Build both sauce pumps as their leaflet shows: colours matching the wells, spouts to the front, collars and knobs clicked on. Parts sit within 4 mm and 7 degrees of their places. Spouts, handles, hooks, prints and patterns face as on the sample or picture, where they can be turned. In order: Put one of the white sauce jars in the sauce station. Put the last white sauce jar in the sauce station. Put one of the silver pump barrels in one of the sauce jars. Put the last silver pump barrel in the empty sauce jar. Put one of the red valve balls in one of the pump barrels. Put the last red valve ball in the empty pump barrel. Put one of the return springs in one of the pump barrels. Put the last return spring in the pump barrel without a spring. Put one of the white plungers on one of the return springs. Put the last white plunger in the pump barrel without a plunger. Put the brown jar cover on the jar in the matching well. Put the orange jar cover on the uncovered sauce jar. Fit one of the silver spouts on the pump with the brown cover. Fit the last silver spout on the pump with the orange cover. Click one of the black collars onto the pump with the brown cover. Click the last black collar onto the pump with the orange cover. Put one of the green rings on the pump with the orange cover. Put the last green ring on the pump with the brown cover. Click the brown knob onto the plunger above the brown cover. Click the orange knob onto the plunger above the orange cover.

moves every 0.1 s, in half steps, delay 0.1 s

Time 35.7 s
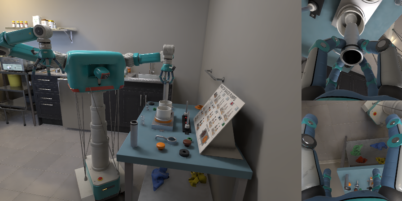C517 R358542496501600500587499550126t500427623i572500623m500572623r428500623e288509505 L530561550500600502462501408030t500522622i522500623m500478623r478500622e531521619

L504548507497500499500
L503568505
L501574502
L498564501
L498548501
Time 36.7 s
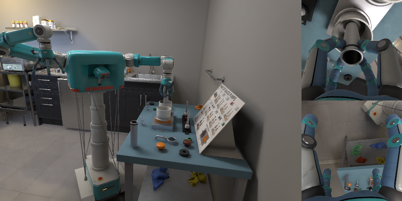C517 R358542496501600500587499550126t500427623i572500623m500572623r428500623e288509505 L530587550500600500462501408030t500522622i522500623m500478623r478500622e532532622

hold
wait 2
Lt500488495i482500492m500518492r518500492
L500498500t500496499i493500498m500506498r506500498
Lt500501500i501500500m500499500r499500500
L498498501t500502500i502500500m500498500r498500500
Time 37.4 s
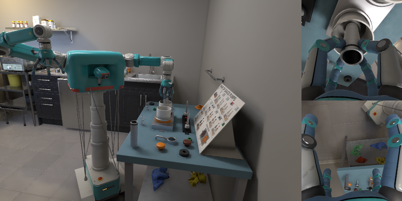C517 R358542496501600500587499550126t500427623i572500623m500572623r428500623e288509505 L531587550500600500462501408034t500524623i523500623m500477623r477500623e532532622

Lt500503500i503500500m500497500r497500500
Lt500504500i504500500m500496500r496500500
Lt500508500i509500500m500491500r491500500
hold
Lt500505500
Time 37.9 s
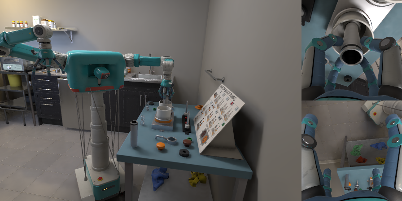C517 R358542496501600500587499550126t500427623i572500623m500572623r428500623e288509505 L530588550500600501462501408048t500531623i531500623m500469623r469500623e532532622

L501494502
L499470503
L498444501
L498436501
L498440501
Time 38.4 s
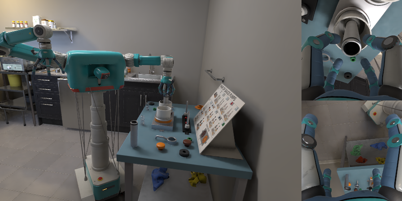C517 R358542496501600500587499550126t500427623i572500623m500572623r428500623e288509505 L530579550500600500462501408053t500533623i533500623m500467623r467500623e532528622

L499462503
hold
L500496500
hold
hold
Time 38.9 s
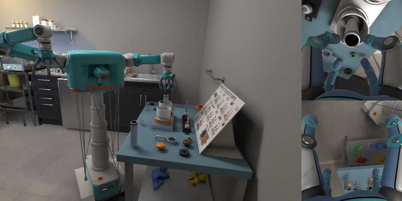C517 R358542496501600500587499550126t500427623i572500623m500572623r428500623e288509505 L531574550500600500462501408053t500533623i534500623m500467623r467500623e532526622

B506500491
B518500476
L500500496 B531499457
R501502490 B539498443
L498500494 B544498435
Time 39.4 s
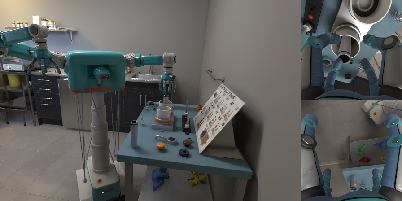C517 R352543489501600500592499540126t500427623i572500623m500572623r428500623e284509506 L529574525500600500452501412053t500533623i534500623m500467623r467500623e538526595

R498496504 B544496439
B539495454
B530493471
L502496506 B517492494
R503496508
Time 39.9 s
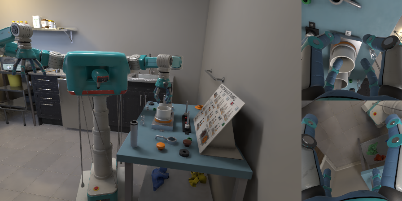C517 R339543482501600500598499522126t500427623i572500623m500572623r428500623e276508513 L520575482501600501436501423053t500533623i534500623m500467623r467500623e543527551

R502494511
hold
L499498498
hold
hold
